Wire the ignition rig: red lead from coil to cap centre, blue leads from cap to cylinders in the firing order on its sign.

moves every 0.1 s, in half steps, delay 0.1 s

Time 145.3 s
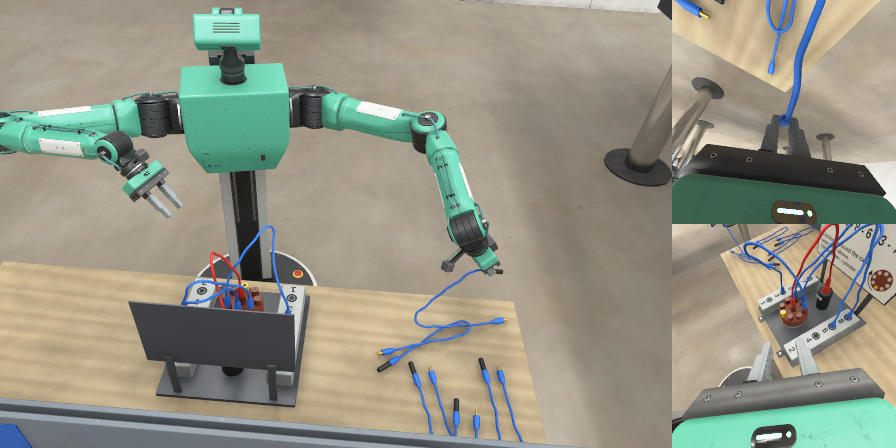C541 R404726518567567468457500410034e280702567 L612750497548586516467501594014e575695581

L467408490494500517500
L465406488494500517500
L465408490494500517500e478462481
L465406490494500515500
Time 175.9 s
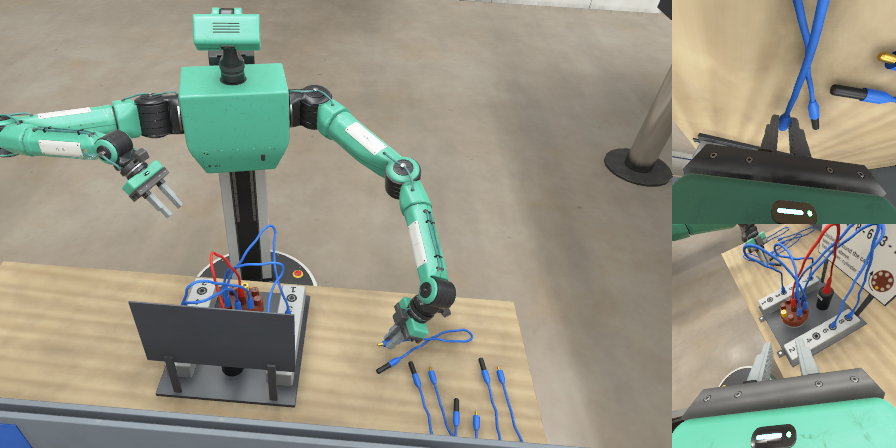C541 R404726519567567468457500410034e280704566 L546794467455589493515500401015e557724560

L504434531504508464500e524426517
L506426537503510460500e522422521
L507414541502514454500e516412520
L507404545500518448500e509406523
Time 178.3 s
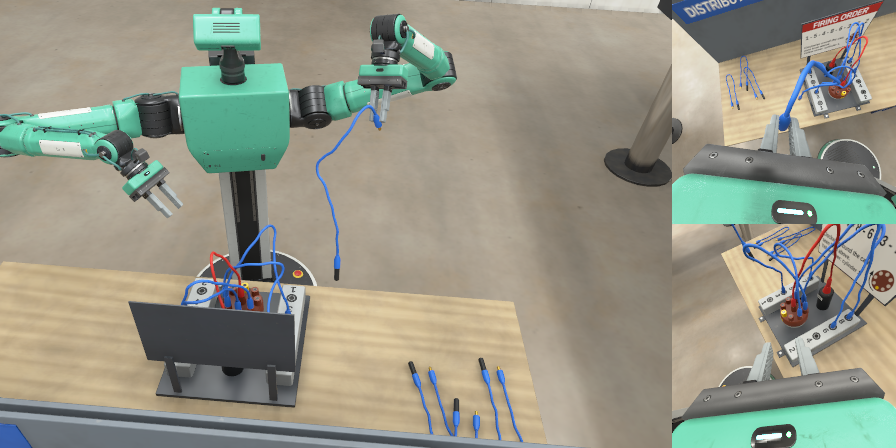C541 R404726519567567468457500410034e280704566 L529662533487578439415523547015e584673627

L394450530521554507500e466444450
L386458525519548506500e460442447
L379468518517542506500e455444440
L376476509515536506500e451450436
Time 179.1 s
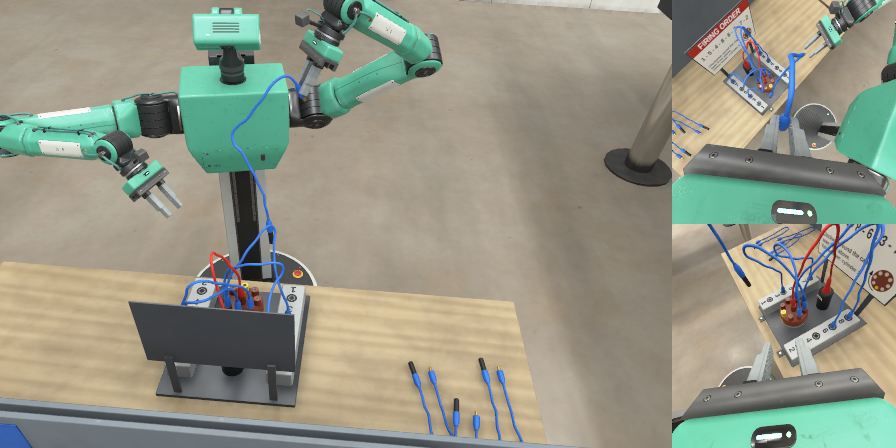C541 R404726519567567468457500410034e280704566 L481650538457587477455502589015e566652605

L422498499502506502500e462476465
L434498498502504502500e463480471
L446498498e468484478
L458498497e476486483
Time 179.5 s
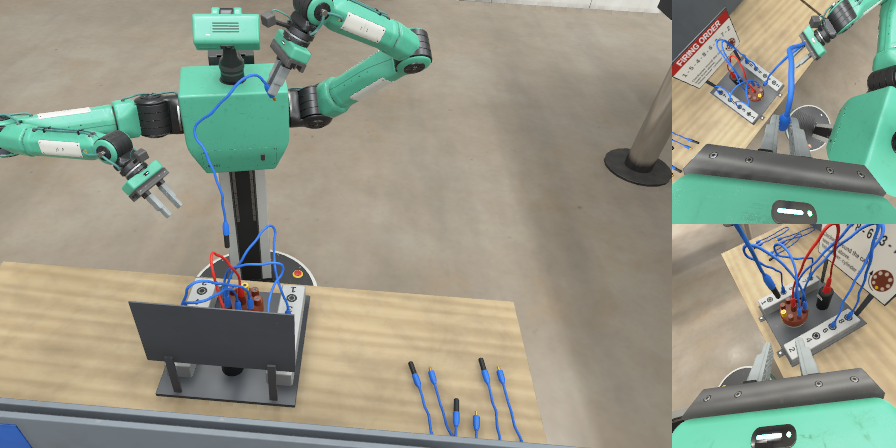C541 R403726519567567468457500410034e280704566 L465650537455587481460499592015e557645597

L472498501
L482498502
hold
hold
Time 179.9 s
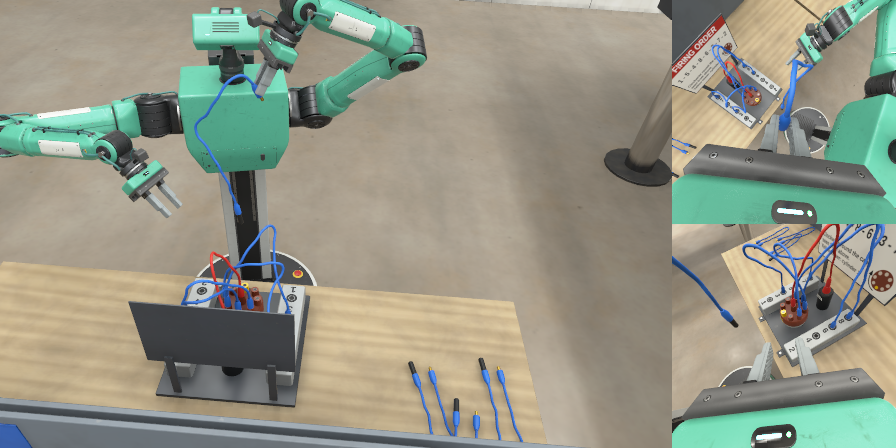C541 R403726519567567468457500410034e280703566 L459650537455587481460500592015e553643595

L503498504498500502500
L502498504
hold
hold
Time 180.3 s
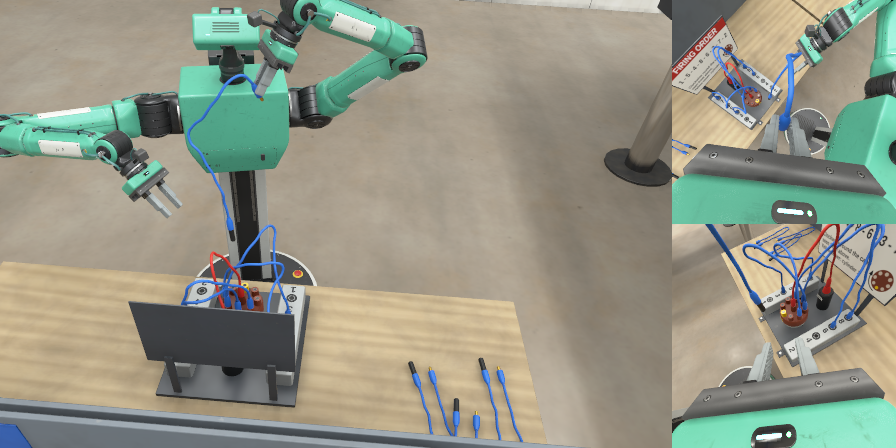C541 R403726519567567468457500410034e280704566 L459650537455587480460500592015e553643595

hold
hold
L506500503
hold
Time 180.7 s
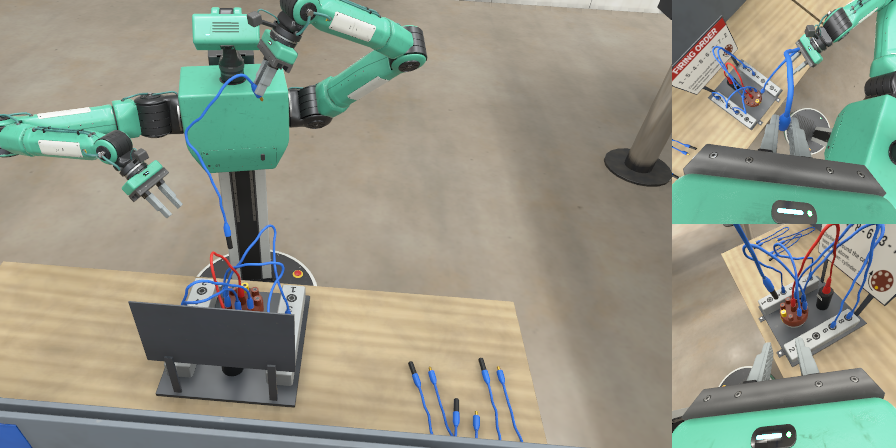C541 R403726519567567468457500410034e280704566 L459650537455587480460500592015e553643595

hold
L502498502
hold
hold
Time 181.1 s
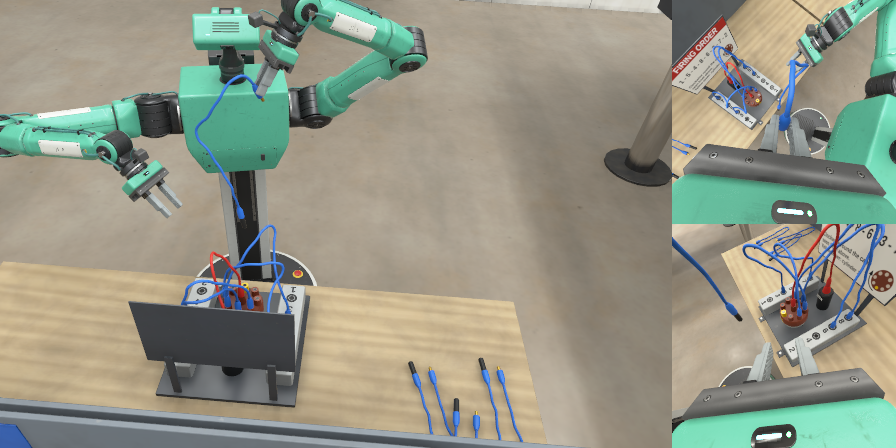C541 R403726519567567468457500410034e280704566 L459650537455587480460500592015e553643595

hold
hold
hold
hold
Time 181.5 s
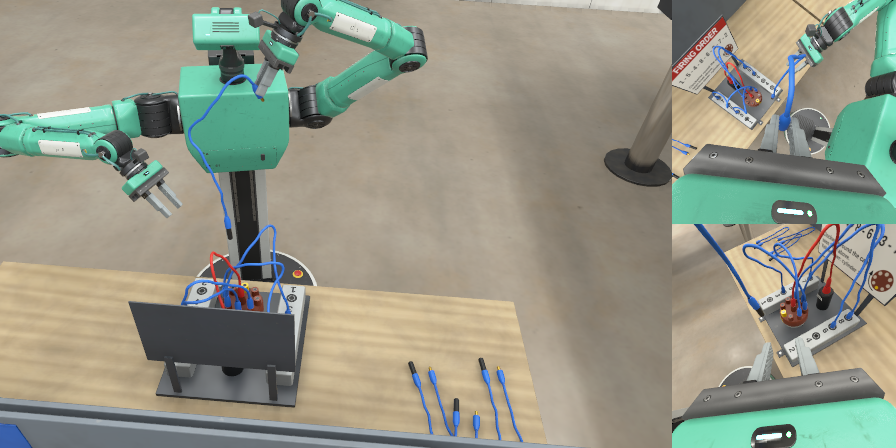C541 R403726519567567468457500410034e280704566 L459650537455587480460500592015e553643595

hold
hold
hold
hold
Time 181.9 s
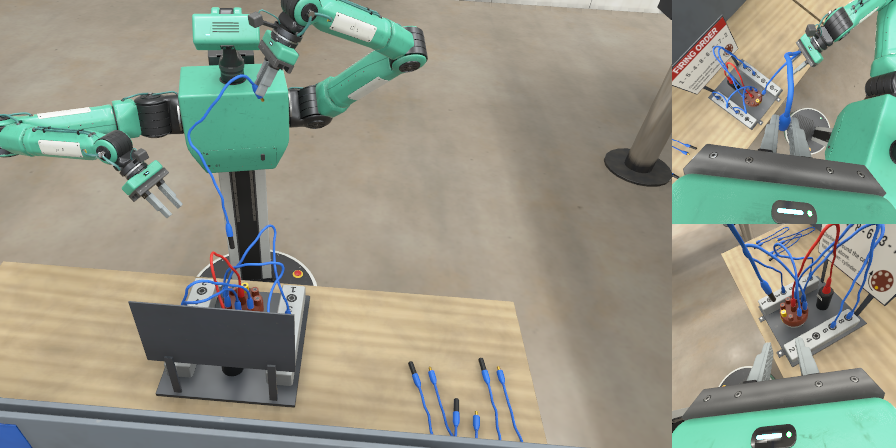C541 R403726519567567468457500410034e280704566 L459650537455587480460500592015e553643595

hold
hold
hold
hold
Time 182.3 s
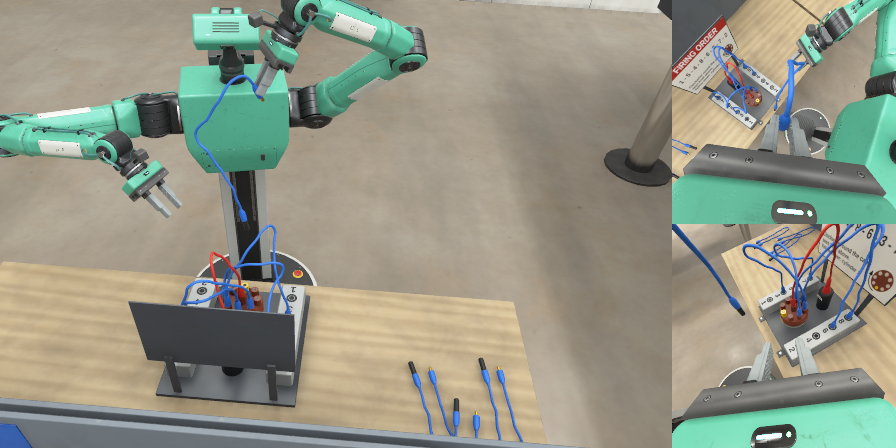C541 R403726519567567468457500410034e280704566 L459650537455587480460500592015e553643595

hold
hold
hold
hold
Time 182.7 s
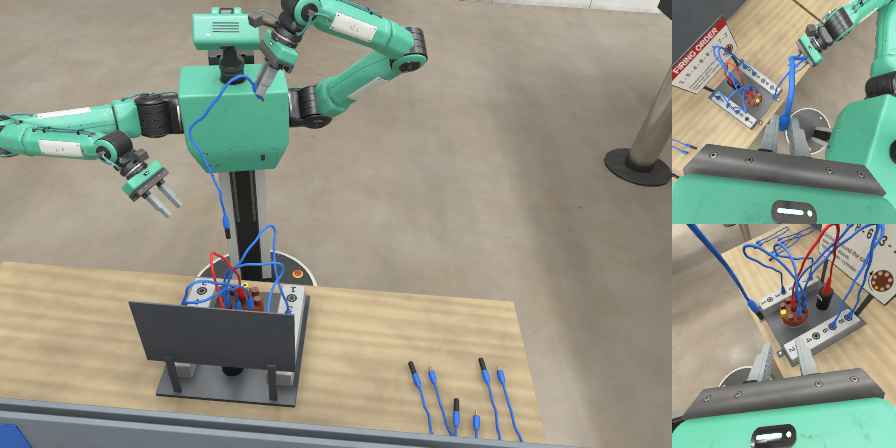C541 R403726519567567468457500410034e280704566 L459650537455587480460500592015e553643595

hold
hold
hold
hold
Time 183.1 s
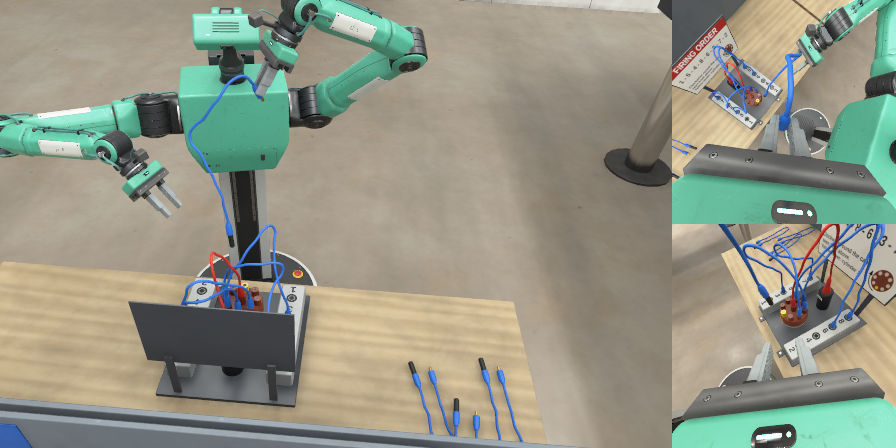C541 R403726519567567468457500410034e280704566 L459650537455587480460500592015e553643595

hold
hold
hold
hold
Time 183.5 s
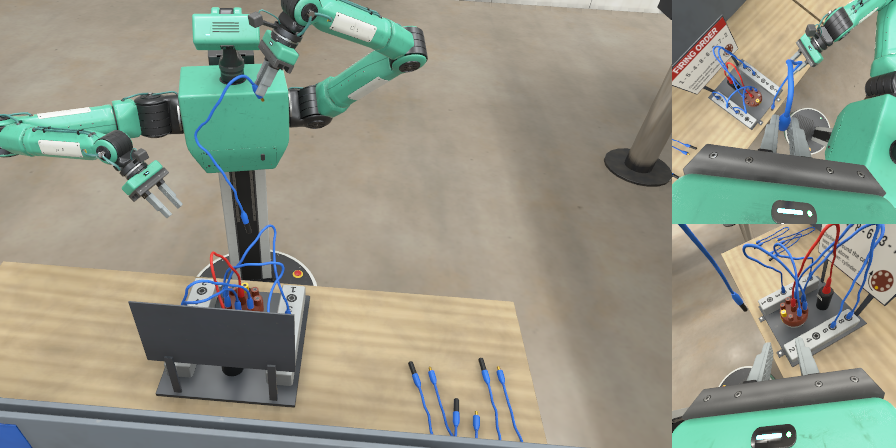C541 R403726519567567468457500410034e280704566 L459650537455587480460500592015e553643595

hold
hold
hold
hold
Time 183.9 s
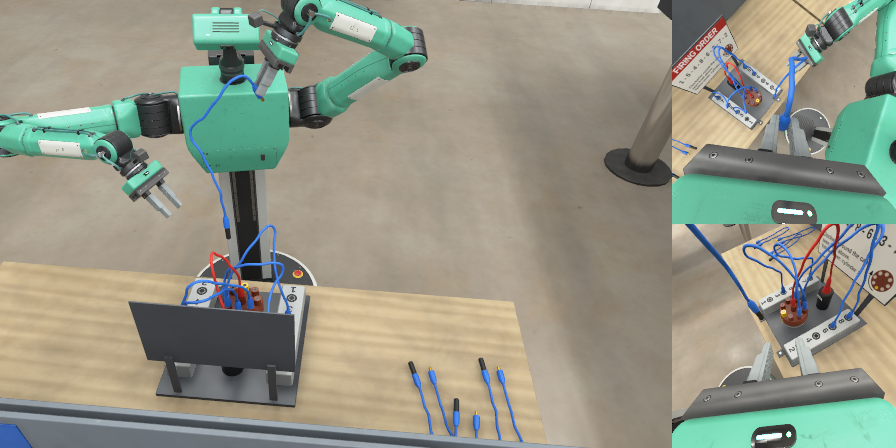C541 R403726519567567468457500410034e280704566 L459650537455587480460500592015e553643595

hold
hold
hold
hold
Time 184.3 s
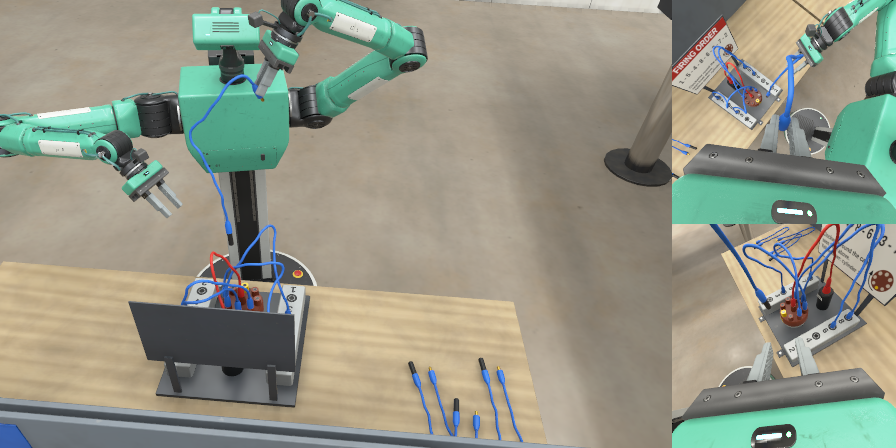C541 R403726519567567468457500410034e280704566 L459650537455587480460500592015e553643595

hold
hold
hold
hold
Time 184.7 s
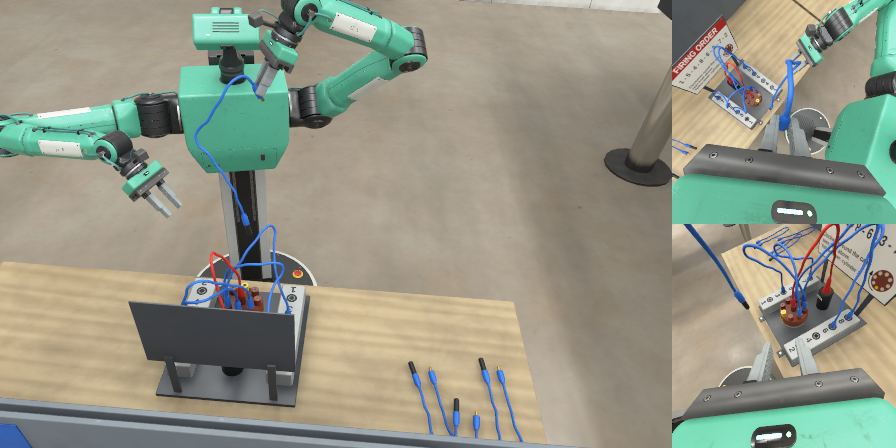C541 R403726519567567468457500410034e280704566 L459650537455587480460500592015e553643595

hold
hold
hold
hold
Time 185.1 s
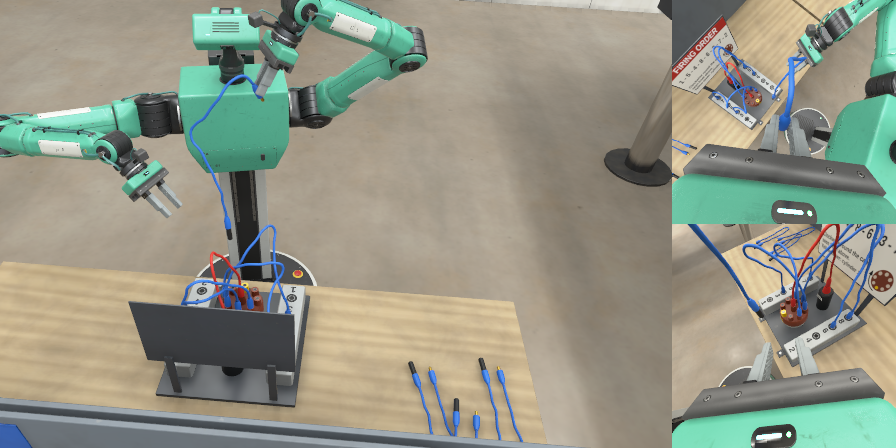C541 R403726519567567468457500410034e280704566 L459650537455587480460500592015e553643595

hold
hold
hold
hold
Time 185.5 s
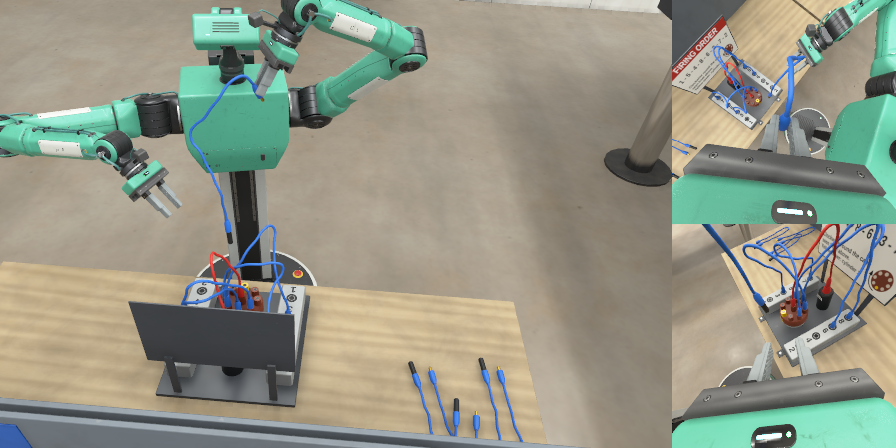C541 R403726519567567468457500410034e280704566 L459650537455587480460500592015e553643595

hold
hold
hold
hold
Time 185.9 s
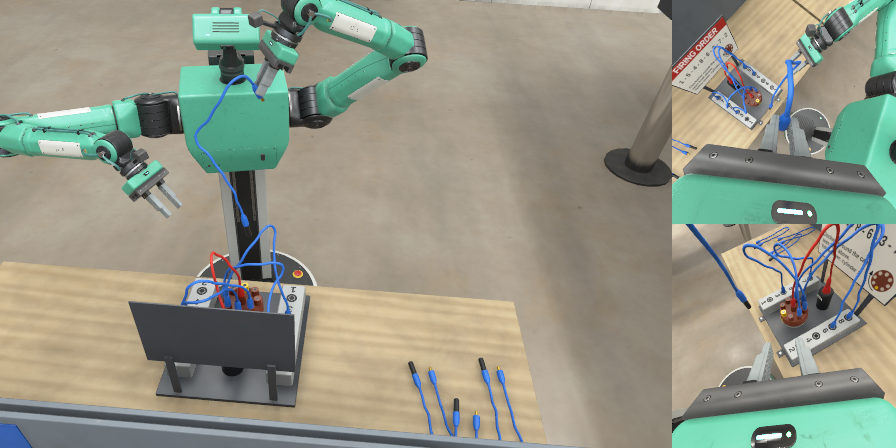C541 R403726519567567468457500410034e280704566 L459650537455587480460500592015e553643595

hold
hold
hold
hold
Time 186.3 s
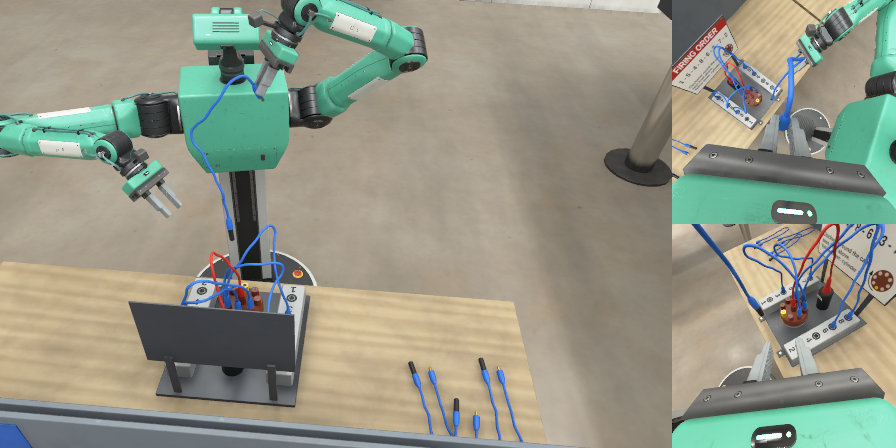C541 R403726519567567468457500410034e280704566 L459650537455587480460500592015e553643595

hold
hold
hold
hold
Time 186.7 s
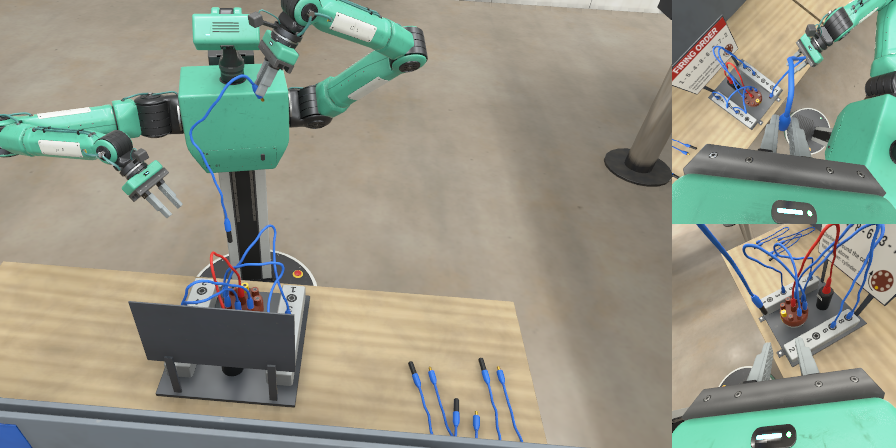C541 R403726519567567468457500410034e280704566 L459650537455587480460500592015e553643595

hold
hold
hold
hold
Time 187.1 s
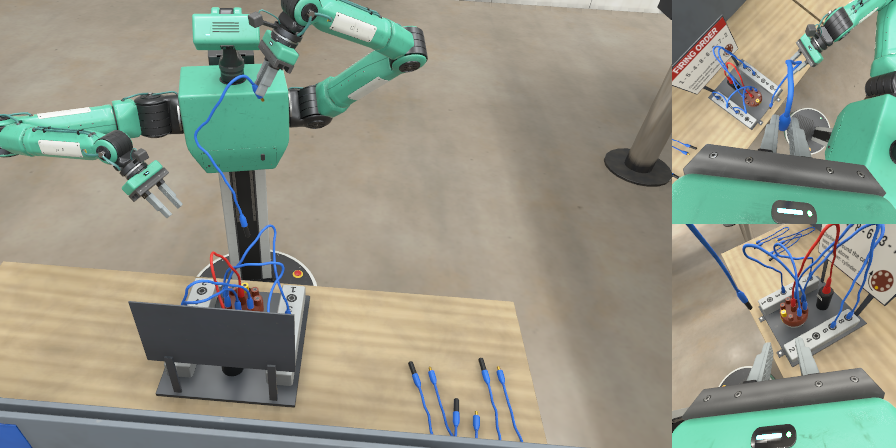C541 R403726519567567468457500410034e280704566 L459650537455587480460500592015e553643595

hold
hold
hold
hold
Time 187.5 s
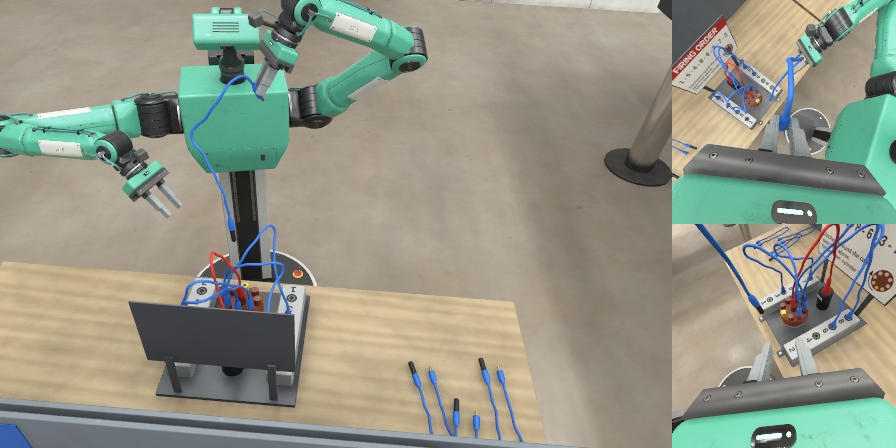C541 R403726519567567468457500410034e280704566 L459650537455587480460500592015e553643595

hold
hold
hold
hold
